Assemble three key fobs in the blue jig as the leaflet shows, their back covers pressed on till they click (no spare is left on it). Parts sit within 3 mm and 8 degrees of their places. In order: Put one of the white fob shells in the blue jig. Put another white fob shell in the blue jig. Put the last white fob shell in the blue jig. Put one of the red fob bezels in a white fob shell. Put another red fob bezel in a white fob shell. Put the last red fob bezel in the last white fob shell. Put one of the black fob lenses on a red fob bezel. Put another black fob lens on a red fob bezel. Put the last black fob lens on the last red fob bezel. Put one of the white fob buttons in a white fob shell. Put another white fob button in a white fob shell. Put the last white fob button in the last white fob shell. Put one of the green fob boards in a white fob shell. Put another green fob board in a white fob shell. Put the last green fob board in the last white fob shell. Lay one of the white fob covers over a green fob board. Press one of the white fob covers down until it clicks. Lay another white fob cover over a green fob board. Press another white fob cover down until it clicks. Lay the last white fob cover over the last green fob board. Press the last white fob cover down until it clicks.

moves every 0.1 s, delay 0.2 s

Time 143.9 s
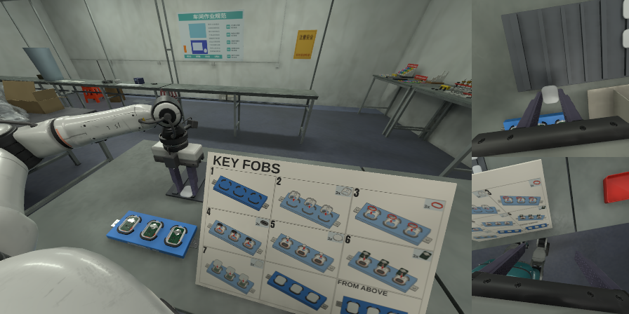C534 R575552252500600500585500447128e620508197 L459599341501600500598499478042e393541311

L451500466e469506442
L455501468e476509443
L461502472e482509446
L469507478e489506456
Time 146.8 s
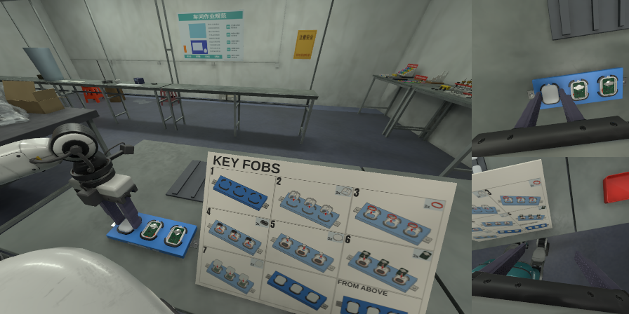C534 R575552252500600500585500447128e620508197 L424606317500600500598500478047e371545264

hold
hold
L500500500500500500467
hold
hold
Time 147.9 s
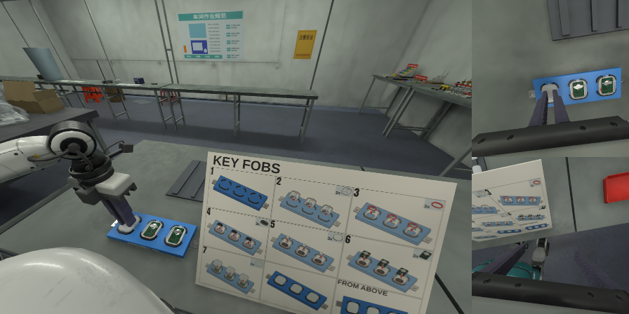C534 R575552252500600500585500447128e620508197 L424605317500600500598500478014e371546264

L500506500
L500509500
L500511500
L500512500
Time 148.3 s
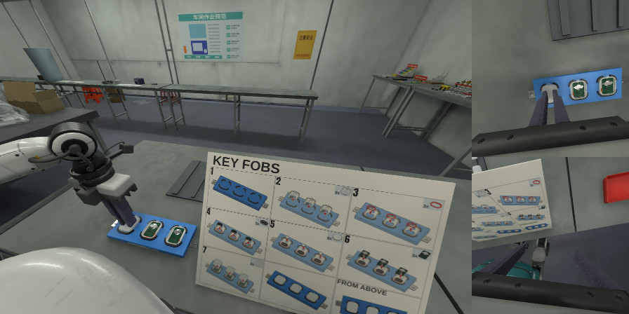C534 R574552252500600500585500447128e620508197 L424606318500600501598500478014e370545265

hold
hold
hold
hold
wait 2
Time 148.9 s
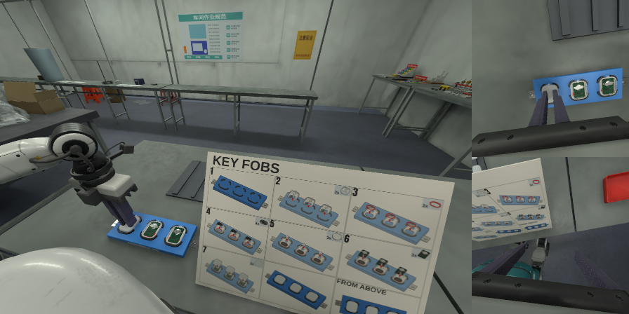C534 R574552252500600500585500447128e620508197 L423606318500600501598500478014e370545265

L500508500
L500504500
L500501500
L500497500
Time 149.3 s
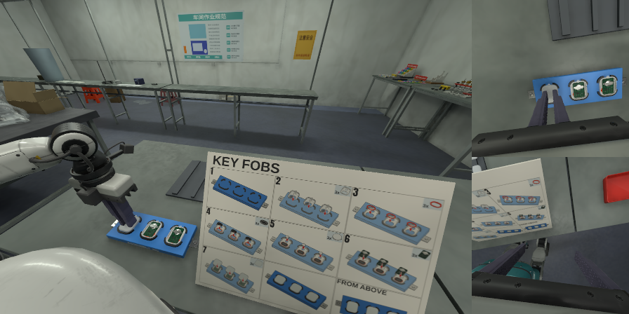C534 R574552252500600500585500447128e620508197 L424606318500600500598500478014e370545265

L501490500
L504485502e502502509
L517486511e505501528
L532490520500500500540
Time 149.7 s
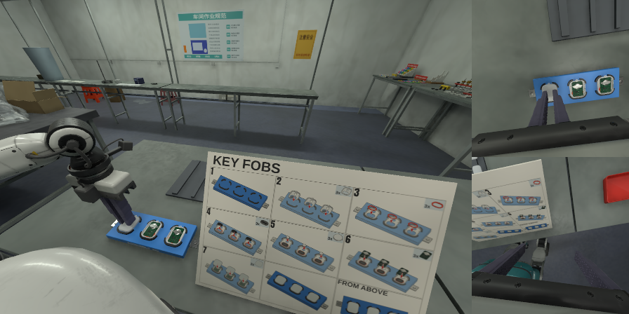C534 R575552252500600500585500447128e620508197 L424603317500600500598500478014e371545265

L543495526
L550499529
L552501529
L553500529
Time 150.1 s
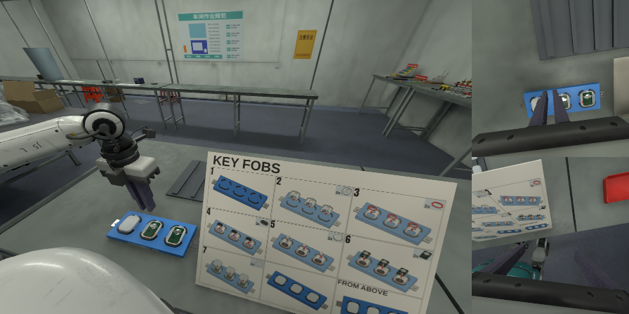C534 R575552252500600500585500447128e620508197 L439599327500600500598500478018e375543284

L554500528
L554500528e544494544
L554500528e546493539
L553500528e549493534
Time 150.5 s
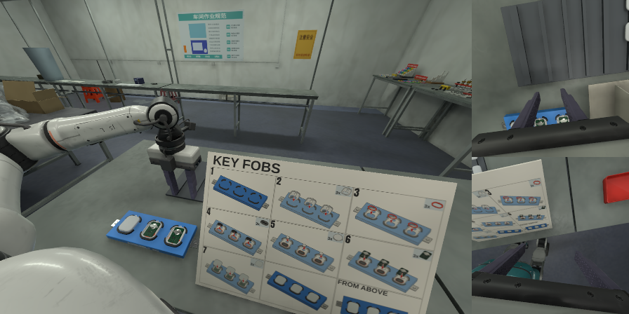C534 R575552252500600500585500447128e620508197 L463599340500600499598500478054e392541310

L553500528e550496529
L553500529
L554500529
L554500528
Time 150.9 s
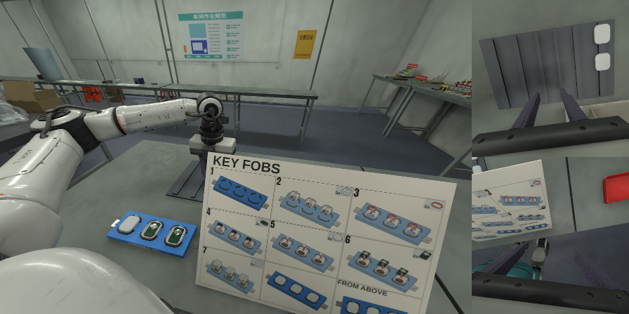C534 R574552252500600500585500447128e620508197 L487599352500600499598500478054e414539326

L553500528
L551500528
L547501526
L542502524
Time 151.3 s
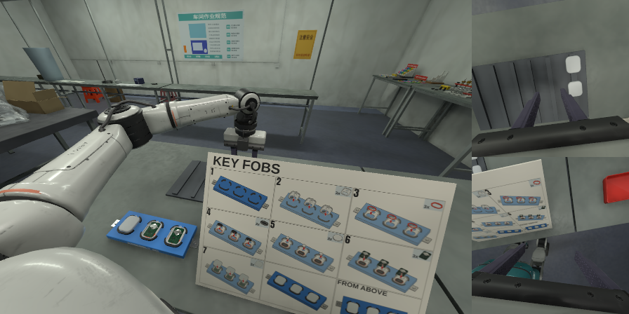C534 R575552252500600500585500447128e620508197 L511599364500600499598500478054e440538333

L533505520
L523509515
L512511509
L503511504
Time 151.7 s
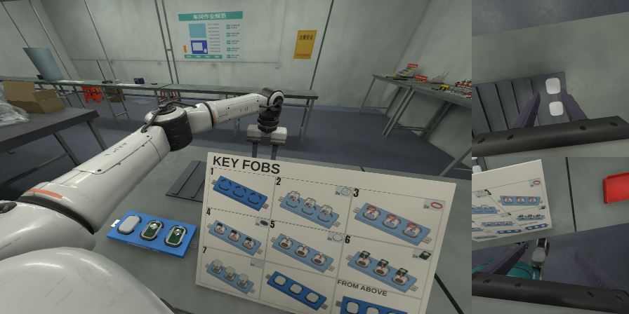C534 R574552252500600500585500447128e620508197 L528601373500600499598500478054e465538332

L499507502
hold
hold
hold
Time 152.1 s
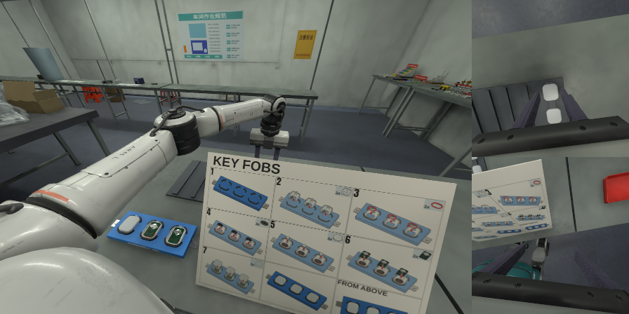C534 R575552252500600500585500447128e620508197 L530605375500600500598500478054e469540331

L500500500
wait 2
L500504500
L501509500
L500510500
L500508500500501500486
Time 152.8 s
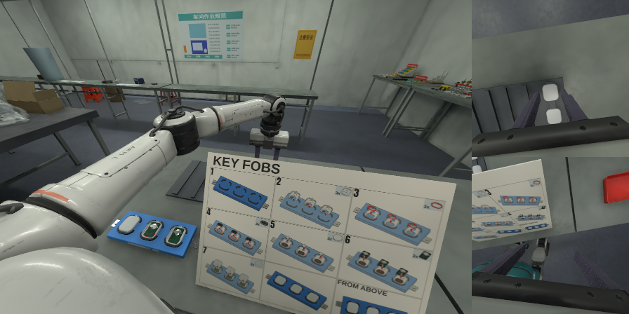C534 R575552252500600500585500447128e620508197 L530605375500600500598500478054e469541331

hold
hold
hold
hold
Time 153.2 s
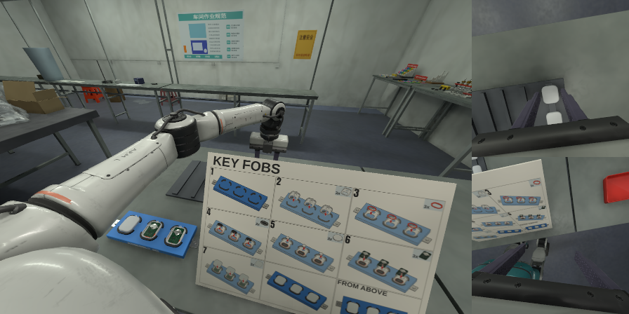C534 R575552252500600500585500447128e620508197 L530609375500600500597500477054e469542331

L500500500
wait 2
L500499500
L500492500
L498484499
L486480494
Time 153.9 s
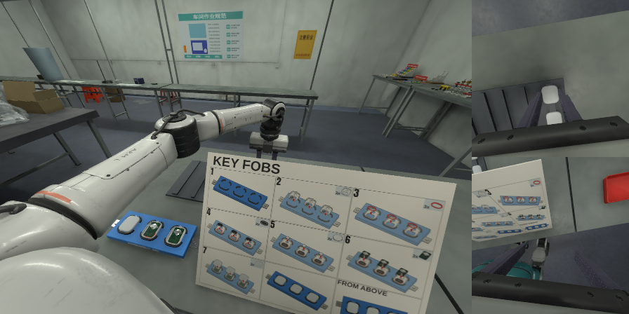C534 R575552252500600500585500447128e620508197 L530609375500600500597500477042e469542331

L471479488
L456487482
L446495477
L442499475
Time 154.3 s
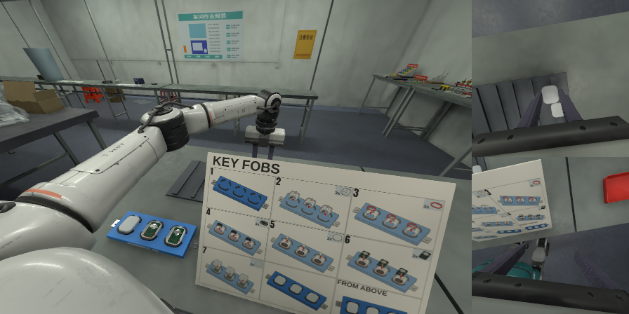C534 R575552252500600500585500447128e620508197 L524601372500600501597500477042e459538333

L442500474
L442501474499499501500e441499486
L442501475
L443501475
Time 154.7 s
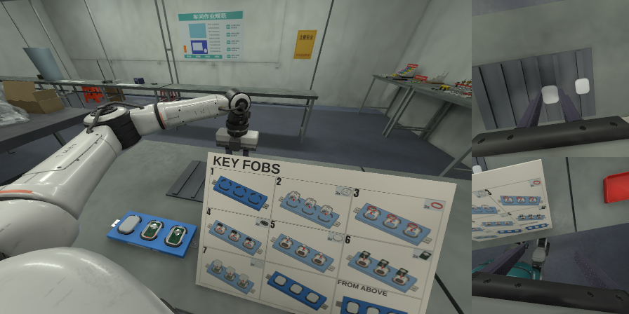C534 R575552252500600500585500447128e620508197 L499599361501600501597500477042e430539332

L443501474
L447500468
L454500461
L467501456
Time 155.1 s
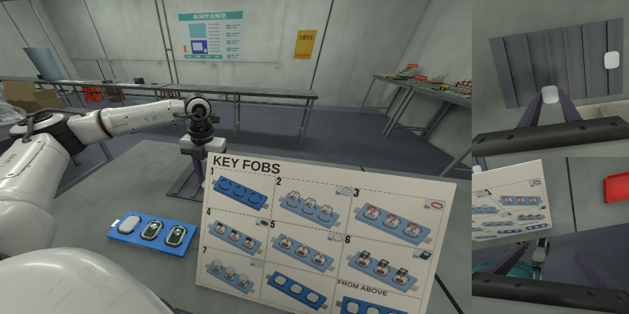C534 R575552252500600500585500447128e620508197 L474599350500600501598500478042e405540321

L479501455
L488501460
L493502468
L496504478
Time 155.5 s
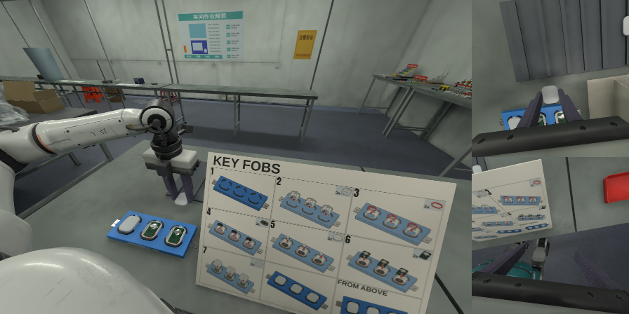C534 R575552252500600500585500447128e620508197 L459599332500600501598500478042e388541306

L497504488
L499503495
hold
L500500500499500500500
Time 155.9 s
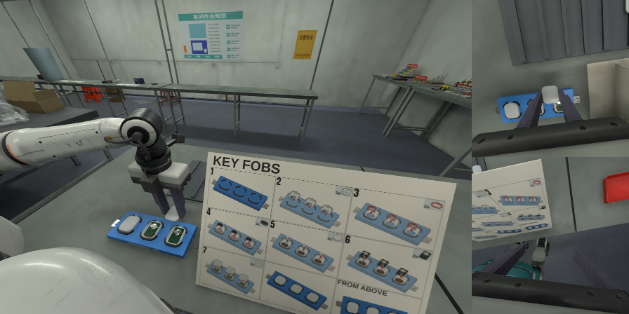C534 R575552252500600500585500447128e620508197 L457601321500600501598500478042e385542301

L500500500
B499500500
B490500500
B478500500
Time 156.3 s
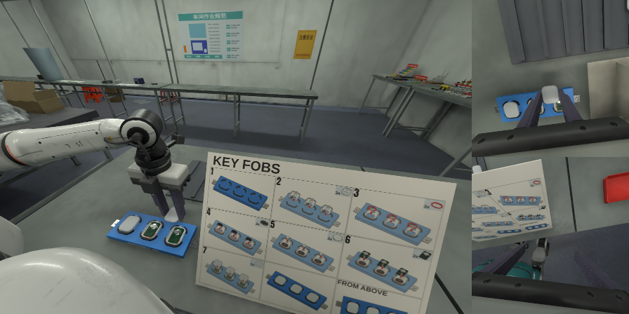C534 R575552252500600500585500447128e620508197 L457601321500600500598500478042e385542301

B470500500
B474500500
B488500500
hold
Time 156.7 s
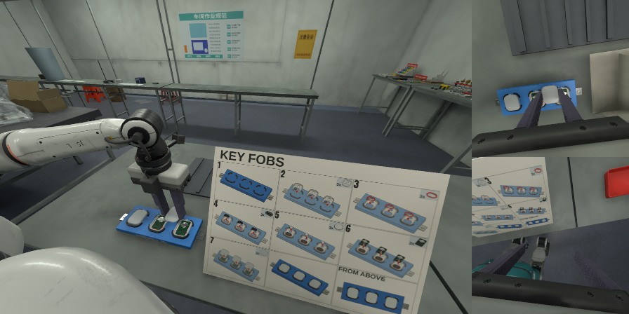C534 R575552252500600500585500447128e620508197 L457601321500600500598500478042e385542302

hold
hold
hold
hold
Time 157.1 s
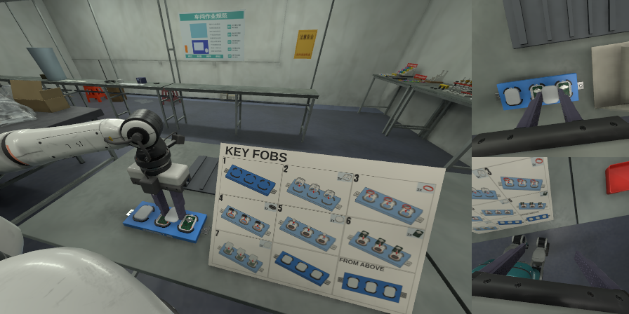C534 R574552252500600500585500447128e620508196 L457601321500600500598500478042e384542301

hold
L507501498
L514502496
L520505495
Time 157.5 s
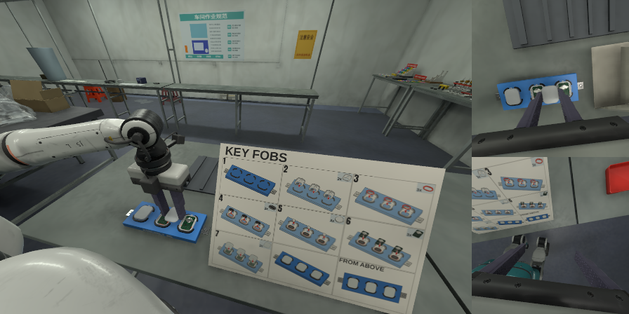C534 R575552252500600500585500447128e620508197 L457601321500600500598500478042e385542301

L522508494
L515510495
L506509498
L501506500
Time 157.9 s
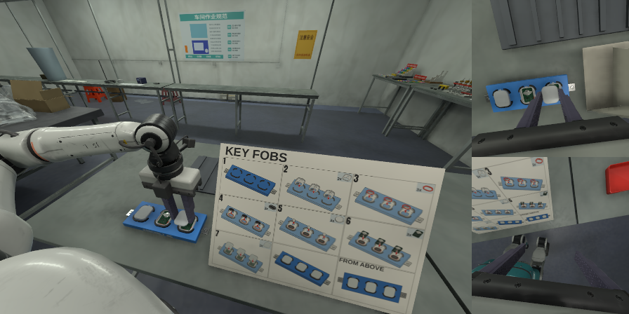C534 R575552252500600500585500447128e620508197 L465603319500600500598500478042e391542309

L500502500
hold
hold
hold
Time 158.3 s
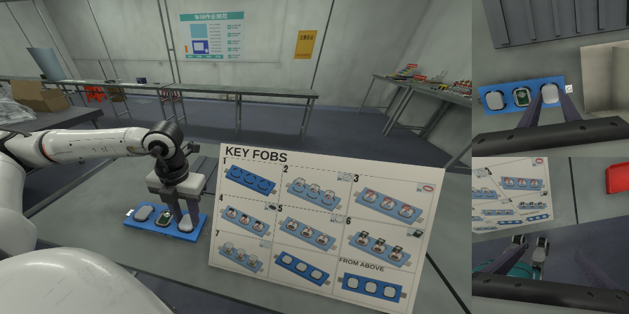C534 R574552252500600500585500447128e620508197 L466606318500600500598500478042e392542310

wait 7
L500502500
L500503500
hold
L500501500500500500506
hold
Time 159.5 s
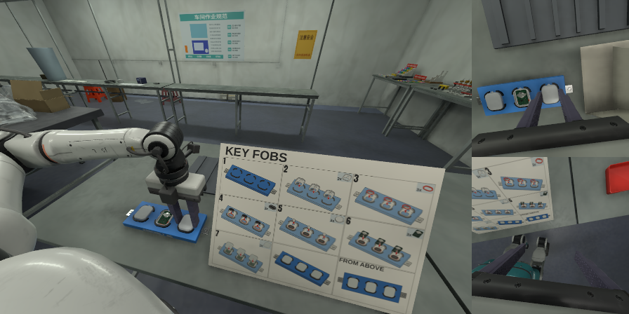C534 R575552252500600500585500447128e620508197 L466606318500600500598500478042e392542310

L500500500
hold
hold
L500497500
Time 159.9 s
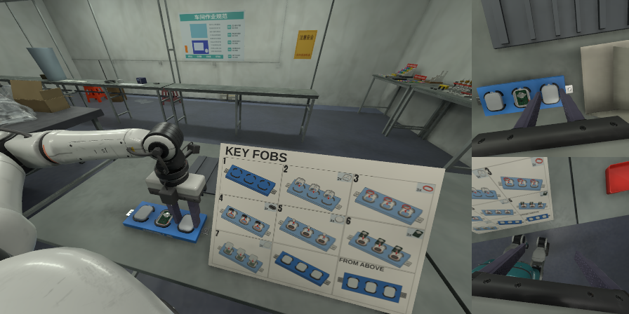C534 R575552252500600500585500447128e620508197 L466607318500600500598500478048e392542310

L500495500
hold
hold
L500500500500500500467
hold
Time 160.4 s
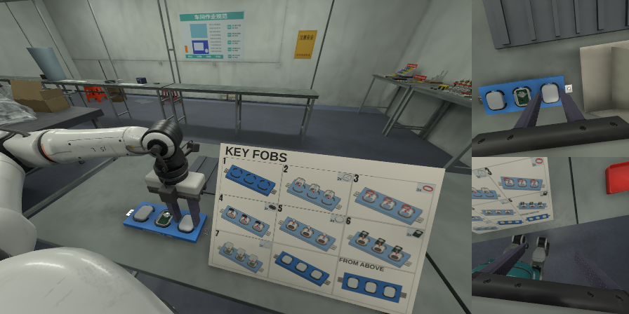C534 R575552252500600500585500447128e620508197 L466605318500600500598500478048e392542310

hold
hold
hold
hold
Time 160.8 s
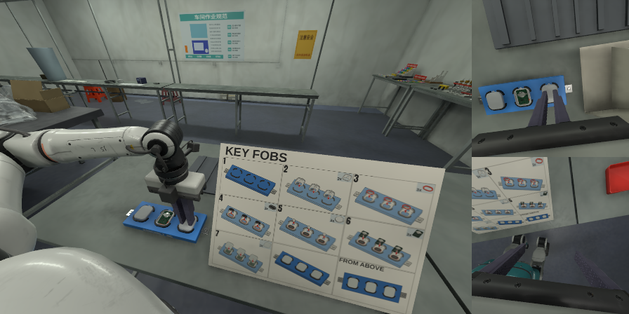C534 R575552252500600500585500447128e620508197 L466605318500600500598500478015e392542310

hold
L499502500
L499505500
L500506500
L500509500
L500511500
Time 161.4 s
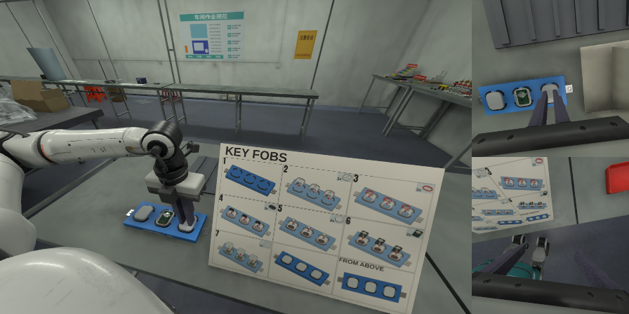C534 R575552252500600500585500447128e620508197 L466606319500600500598500478015e392542310

L500513500
hold
hold
hold
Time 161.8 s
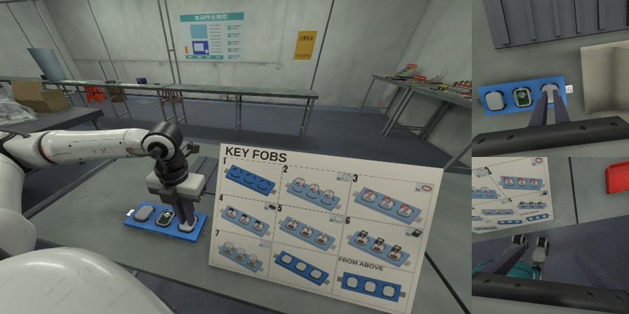C534 R575552252500600500585500447128e620509197 L466606319500600501598500478015e392542310

hold
hold
L500508500
L500504500
L500500500
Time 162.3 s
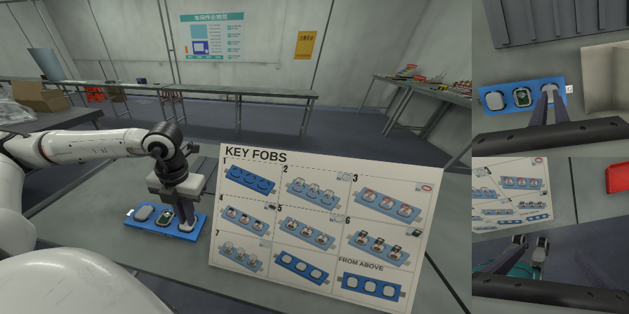C534 R575552252500600500585500447128e620509197 L466606319500600500598500478015e392542310

L500496500
L500490502
L500485506500500500540
L500486523
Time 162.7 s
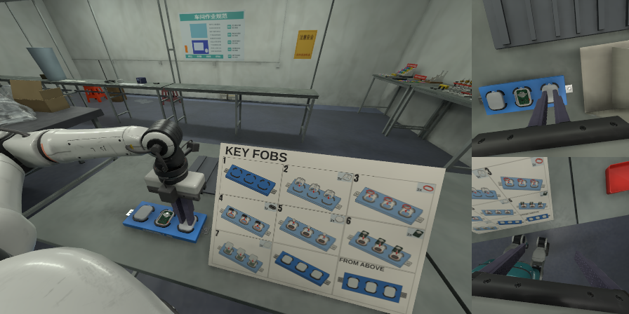C534 R575552252500600500585500447128e620508197 L466605318500600500598500478015e392542310

L500491541
L501496554
L504499560
Re500500500 L513500560e527497522
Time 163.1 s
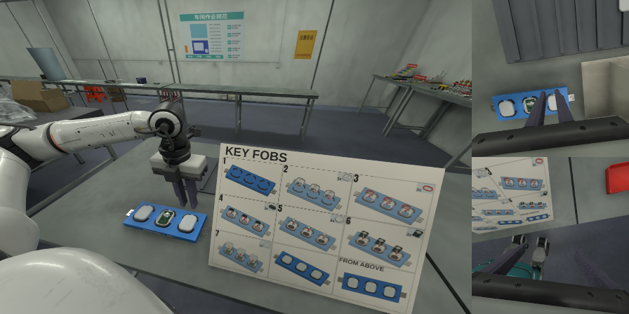C534 R575552252500600500585500447128e620508197 L466599332500600499598500478034e394542312

L525500555e536495526
L541500542
L554501527
L561501515
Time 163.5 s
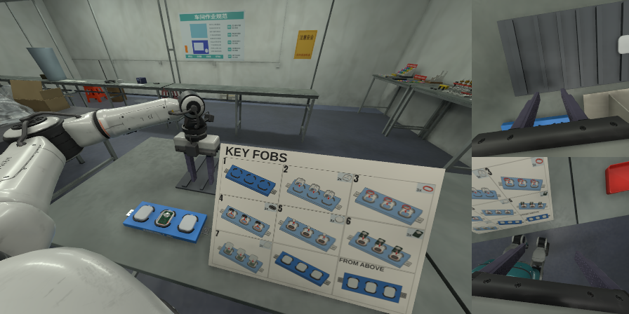C534 R575552252500600500585500447128e620508197 L474599356500600498598500479055e405541321

L564501509
L565500506
L564500505
L560501505
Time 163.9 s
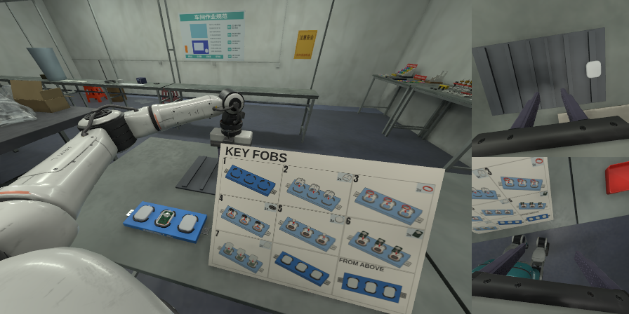C534 R575552252500600500585500447128e620508197 L501600363499600499598500478055e430540332

L553502505
L543505504
L532509503
L518512502
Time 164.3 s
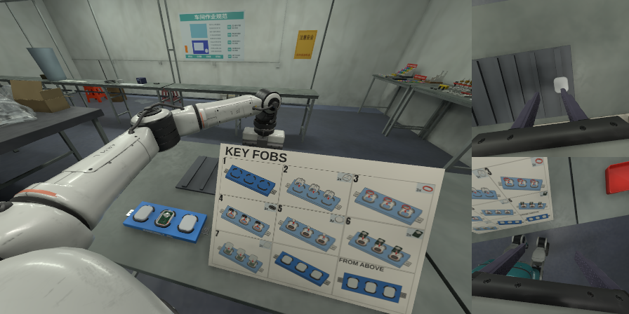C534 R574552252500600500585500447128e620508197 L525600365499600499598500478055e456540333

L506512501
L501507500
hold
hold
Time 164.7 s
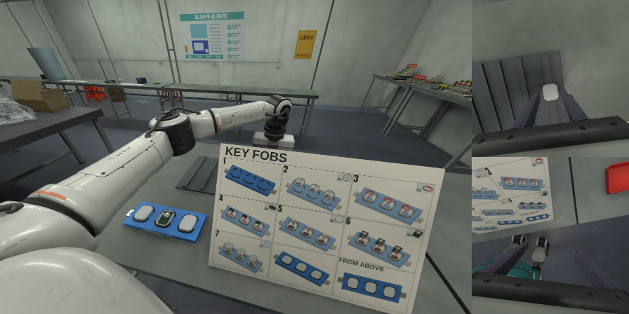C534 R575552252500600500585500447128e620508197 L532605366500600499598500478055e466542332

hold
hold
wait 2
L500505500
L500509500
